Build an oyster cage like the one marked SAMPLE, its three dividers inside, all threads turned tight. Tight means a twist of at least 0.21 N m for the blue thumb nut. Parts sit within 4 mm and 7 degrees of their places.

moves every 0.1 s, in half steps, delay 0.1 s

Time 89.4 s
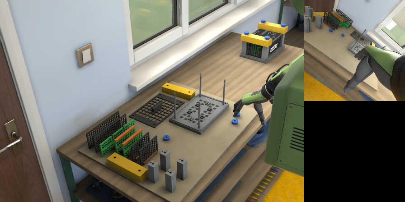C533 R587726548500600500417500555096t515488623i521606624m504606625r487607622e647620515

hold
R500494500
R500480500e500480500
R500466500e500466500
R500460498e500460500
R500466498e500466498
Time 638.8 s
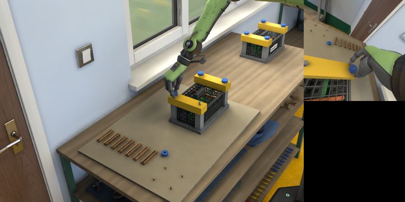C533 R513719592500600501413500451002t500535624i530559624m507545568r490542561e577616623

Rt511506500
Rt512506499i494493497r500500501
Rt513507498i493493496m500500501
Rt515507497i493493496
Rt516507498i493493497
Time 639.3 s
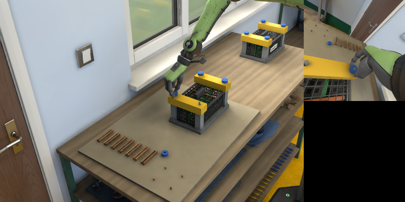C533 R513719591500600500413500451005t500533623i525561624m506545569r490542562e577616623

Rt518508498i493492497
Ri493491497
Rt519510498
Rt513496501i497503500
Rt511493501i498506500
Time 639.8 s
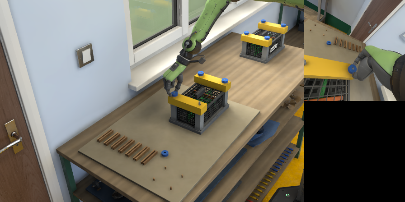C533 R512719592499600501413500451010t507530623i516565625m507545569r490542562e577616623

Rt510493501i499506500
Rt499497500i504503500
Rt488501500i511499500
R498502501t483506500i515494500
Rt485509500i514492500
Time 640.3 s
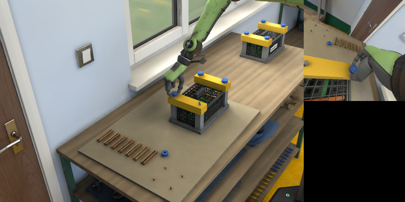C533 R513719592500600501413500451016t504526624i526569625m507545569r490542562e577616623

Rt494509500i506491500
Rt504511499i498490498
Rt510512499i493487497
Rt512508500i494491498
Ri494492498
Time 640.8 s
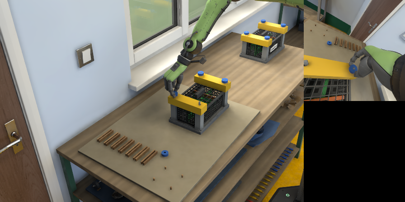C533 R513719592500600501413500451002t501535624i530559625m507545569r490542562e577616623

Rt511507499i494493497
Rt512507498i493493496
Rt514507498i493493496
Rt516507498i493493497
Rt518508498i493492497
Ri493492497
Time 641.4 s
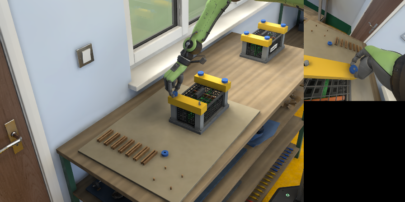C533 R513719591500600500413500450005t500533623i524562625m507545569r490542562e577616623

Rt519509498i494491497
Rt513509498
Rt511503499i499495498
Rt511495501i499503500
Rt511492501i498506500
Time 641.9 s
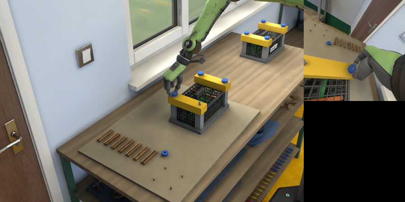C533 R512719592499600501413500451009t506531623i516565625m507545569r490542562e578616623

hold
Rt502497500i500503500
Rt499499500
hold
Rt501500500
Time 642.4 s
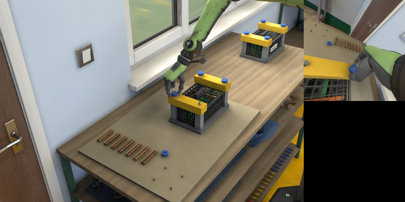C533 R513719592500600501413500451020t516523624i515571625m507545569r490542562e577616623

Rt500500501m500499504r500499502
Rr500499504
Rm500499504r500499504
R500496500t499500500
R500486500e500488500
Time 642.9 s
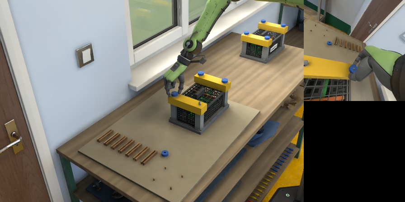C533 R513719592500600501413500451019t516523625i515571625m507543574r490540566e577615623

R500480500e500482500
R500484498e500486500
hold
R500500500
hold
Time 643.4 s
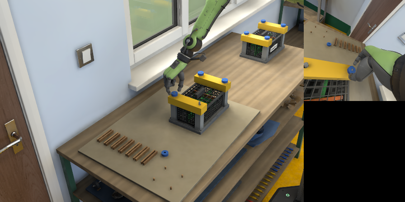C533 R513716592500600501413500451019t515523625i515571625m507543574r490540566e577613623

hold
R492486482500498500500t500498500i500502500
R481470460498494500500t500493500i500506500
R473454434498492500500
R469448416498492500500
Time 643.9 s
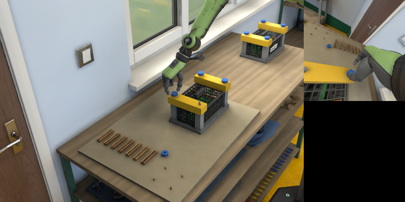C533 R510712587500600500414500449025t515519625i515575625m507543574r490540566e574609617

R472446405500492498500
R476448404500492498500
R480450403500492498500
R483450401500494500500
R483450399500494500500
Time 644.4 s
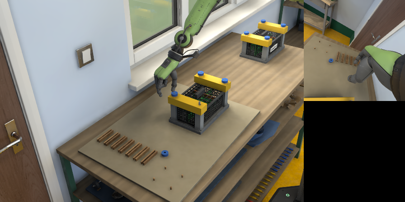C533 R504699562501600500418501443029t515516625i515577625m507543574r490540566e567597597

R485452402500494500500
R489456409500496502500
R491460418500496502500
R495468437500498502500
R497476454500498502500
